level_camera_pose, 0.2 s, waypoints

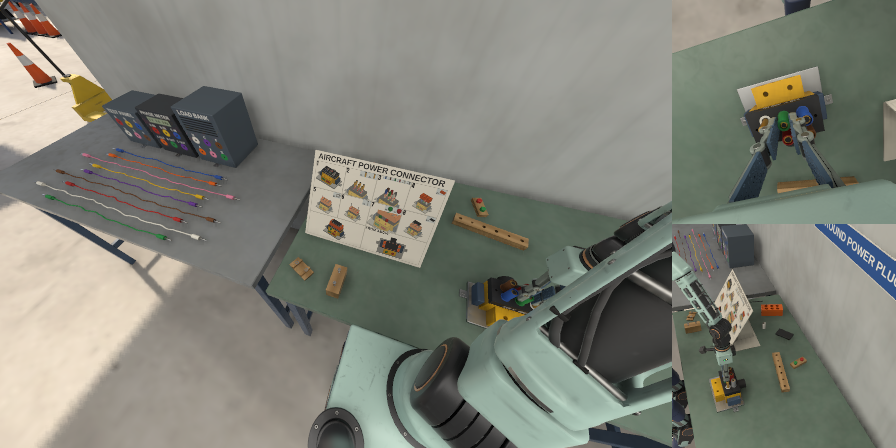R 497 569 186, 0 100 0, -94 0 34, 19. Base. Camera 699, 0 81 59, 100 0 0
R624642297500600500406500534019 B500500500

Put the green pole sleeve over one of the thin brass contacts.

R624643297500600500406500533014
